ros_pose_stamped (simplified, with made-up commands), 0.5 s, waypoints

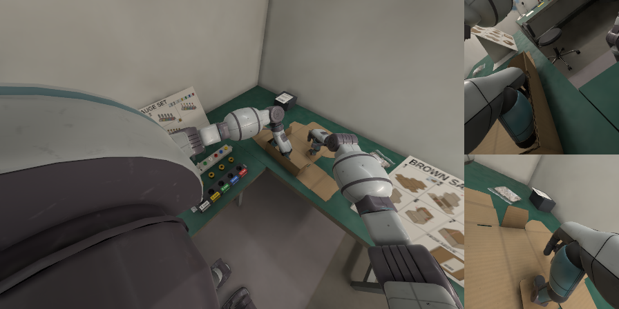R 836 196 827, 12 12 -99, 71 68 17, 32, tips 23 22 136, 24 94 138, 9 54 93. L 652 276 799, 0 -1 -100, 3 100 -1, 12, tips 23 -35 131, 26 -81 132, 9 -54 89. Base. Camera 109 54 1514, 40 46 -79, 75 -66 0
right_pose: {position: {x: 0.8356, y: 0.1963, z: 0.8274}, orientation: {x: 0.393, y: 0.916, z: 0.077, w: 0.033}}
right_gripper: {position: 0.0315}
right_thumb: {thumb_x: 0.0233, thumb_y: 0.0225, thumb_z: 0.1362}
right_index: {index_x: 0.0237, index_y: 0.0945, index_z: 0.1381}
right_middle: {middle_x: 0.0086, middle_y: 0.0543, middle_z: 0.0927}
left_pose: {position: {x: 0.6518, y: 0.2759, z: 0.7988}, orientation: {x: -0.016, y: -1.000, z: 0.003, w: 0.002}}
left_gripper: {position: 0.0117}
left_thumb: {thumb_x: 0.0233, thumb_y: -0.0354, thumb_z: 0.1308}
left_index: {index_x: 0.0263, index_y: -0.0806, index_z: 0.1322}
left_middle: {middle_x: 0.0085, middle_y: -0.0544, middle_z: 0.0891}
base: {forward: 0.0000, left: 0.0000, turn_left: 0.000}

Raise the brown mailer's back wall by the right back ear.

right_pose: {position: {x: 0.8357, y: 0.1710, z: 0.8951}, orientation: {x: 0.303, y: 0.949, z: 0.059, w: 0.061}}
right_gripper: {position: 0.0145}
right_thumb: {thumb_x: 0.0240, thumb_y: 0.0339, thumb_z: 0.1330}
right_index: {index_x: 0.0257, index_y: 0.0848, index_z: 0.1353}
right_middle: {middle_x: 0.0086, middle_y: 0.0547, middle_z: 0.0925}
left_pose: {position: {x: 0.6483, y: 0.2778, z: 0.7861}, orientation: {x: -0.017, y: -1.000, z: 0.000, w: 0.004}}
left_gripper: {position: 0.0137}
left_thumb: {thumb_x: 0.0237, thumb_y: -0.0338, thumb_z: 0.1329}
left_index: {index_x: 0.0253, index_y: -0.0837, index_z: 0.1353}
left_middle: {middle_x: 0.0085, middle_y: -0.0545, middle_z: 0.0899}
base: {forward: -0.0002, left: 0.0000, turn_left: 0.000}
